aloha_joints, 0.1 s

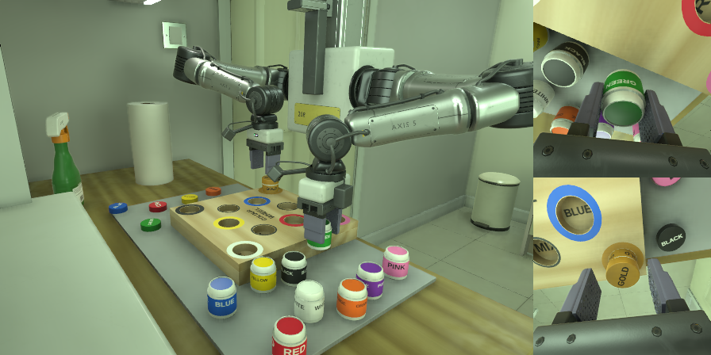R joints 101 2 -103 109 96 -75 104, 358 97 123, 0 0 -100, 2 -100 0, 57. L joints 100 72 -112 112 88 -77 -38, 448 410 85, 0 0 -100, -97 -24 -1, 42. Torso joints 328. Base. Camera 878 828 366, -56 -78 -29, -81 58 1
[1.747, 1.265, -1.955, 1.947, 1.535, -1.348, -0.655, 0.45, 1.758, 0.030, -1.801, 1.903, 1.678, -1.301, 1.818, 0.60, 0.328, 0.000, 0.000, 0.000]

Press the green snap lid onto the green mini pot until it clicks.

[1.859, 1.225, -1.977, 1.975, 1.602, -1.409, -0.568, 0.39, 1.757, 0.071, -1.788, 1.785, 1.711, -1.335, 1.660, 0.60, 0.321, 0.000, 0.000, 0.000]
